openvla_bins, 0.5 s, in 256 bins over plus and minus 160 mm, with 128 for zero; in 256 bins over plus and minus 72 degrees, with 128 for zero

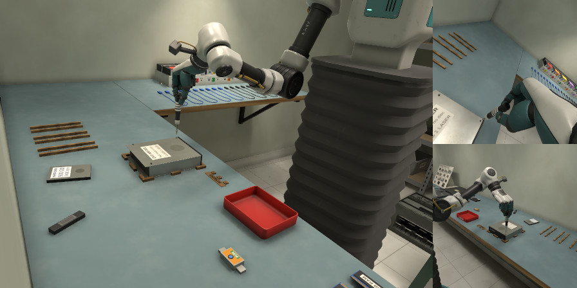R -111 -136 939, -17 89 43, -58 -44 69, 3, tips 18 34 124, 15 62 125, 7 44 66, -9 41 58, -20 39 54. Base. Camera 1226, 9 -91 -40

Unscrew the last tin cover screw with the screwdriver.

127 133 130 128 128 128 0 128 128 128 128 128 128 128 128 128 128 128 128 128 128 128 128 128 128
